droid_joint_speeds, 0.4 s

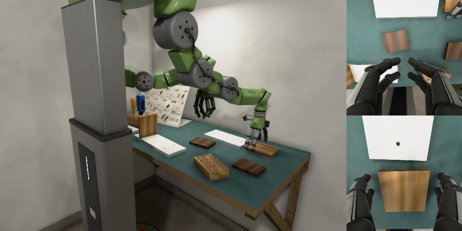R joints 8 33 23 27 30 -99 21, 626 -274 31, 0 0 -100, 100 2 0, 126, tips 19 -79 144, 18 79 144, -18 79 144, -18 -79 144. L joints -39 -12 79 44 124 143 -112, 416 -77 189, 0 0 -100, -9 -100 0, 15, tips 18 16 146, 18 -16 146, -18 -16 146, -18 16 146. Torso joints 739. Base. Camera -462 -747 503, 67 69 -28, 71 -70 0

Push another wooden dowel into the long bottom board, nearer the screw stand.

[0.00, 0.10, -0.15, -0.06, -0.06, 0.15, -0.06, 0.00, 0.000, 0.000, 0.000, 0.000, 0.000, 0.000, 0.000, 0.000, 0.000, 0.000, 0.000, 0.000, 0.00, 0.00, 0.00, 0.00, 0.00, 0.00, 0.00, 0.88, 0.000, 0.000, 0.000, 0.000, 0.000, 0.000, 0.000, 0.000, 0.000, 0.000, 0.000, 0.000, 0.000, 0.000, 0.000, 0.000]
